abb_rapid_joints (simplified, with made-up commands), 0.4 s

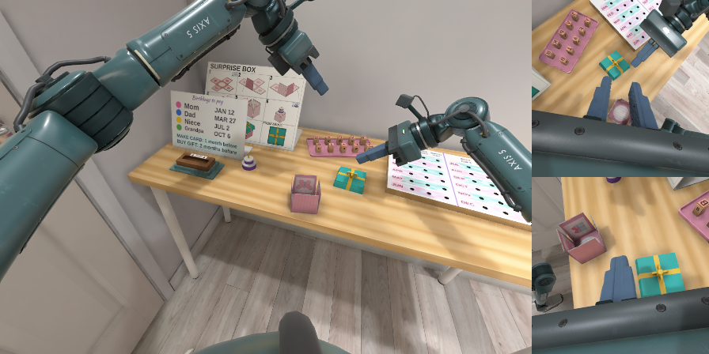R joints 61 38 -41 73 -84 79 -51, 600 -180 133, 22 71 -67, 96 -28 1, 0. L joints 97 12 -66 59 -82 75 -22, 605 -44 307, 24 -64 -74, -94 -34 -1, 24. Torso joints 275. Base. Camera 114 10 453, 76 9 -64, 12 -99 0
T_ROB_R: MoveAbsJ [61.3,37.7,-41.1,72.7,-84.4,78.7,-51.2], v10, fine, tool0;
T_ROB_R: g_MoveTo 0.0;
T_ROB_L: MoveAbsJ [96.9,11.6,-66.1,58.6,-81.8,75.3,-22.1], v10, fine, tool0;
T_ROB_L: g_MoveTo 24.2;
Set_torso [275.0];
Set_base [0.0,0.0,0.0];

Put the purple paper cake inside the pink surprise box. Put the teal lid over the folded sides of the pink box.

T_ROB_R: MoveAbsJ [61.3,37.8,-41.1,72.8,-84.4,78.8,-51.2], v60, fine, tool0;
T_ROB_R: g_MoveTo 0.4;
T_ROB_L: MoveAbsJ [96.9,11.7,-66.1,58.9,-81.8,75.2,-22.0], v100, fine, tool0;
Set_base [42.5,54.5,-6.5];
